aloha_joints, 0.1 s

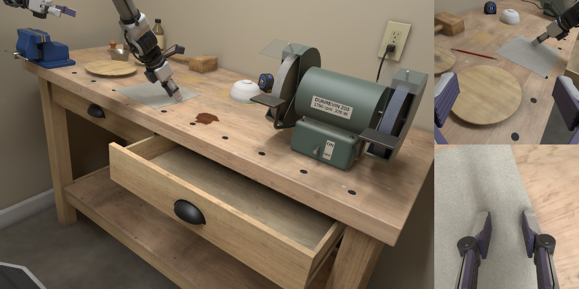R joints 115 -10 81 105 9 96, 736 -197 900, 53 -13 -84, -24 -97 0, 34. L joints 125 32 87 74 -66 43, 664 282 1085, 46 -87 -19, -87 -48 11, 96. Torso joints 690. Camera -99 -971 1313, 73 50 -46, 61 -79 10
[2.183, 0.552, 1.522, 1.298, -1.157, 0.755, 1.00, 2.003, -0.176, 1.417, 1.834, 0.160, 1.683, 0.35, 0.690]

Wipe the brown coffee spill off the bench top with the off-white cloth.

[2.181, 0.551, 1.520, 1.299, -1.157, 0.756, 1.00, 1.997, -0.174, 1.415, 1.810, 0.159, 1.707, 0.35, 0.690]
